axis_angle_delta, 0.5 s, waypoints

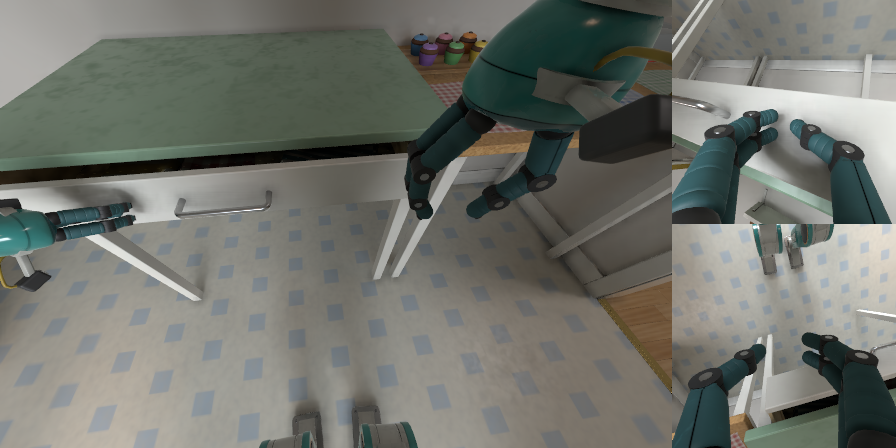R 319 -140 862, -2 11 -99, 18 98 10, 39, tips 0 -29 146, 12 27 147, -12 28 147. L 465 354 721, 71 -38 -60, 30 92 -24, 12, tips 0 15 146, 12 -14 146, -12 -14 146. Base. Head -6 54. Camera 180 -7 1033, 58 -6 -81, -10 -100 0

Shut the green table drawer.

right position: 0.0 0.0 0.0; gripper: 4.0; thumb: 0.0 0.0 0.0; index: 0.0 0.0 0.0; middle: 0.0 0.0 0.0
left position: 2.7 0.1 0.1; rotation: 0.39 -0.84 0.39 0.2; gripper: 1.6; thumb: 0.0 0.3 0.0; index: 0.0 0.0 0.0; middle: 0.0 -0.1 0.0
head: 0.1 -0.1
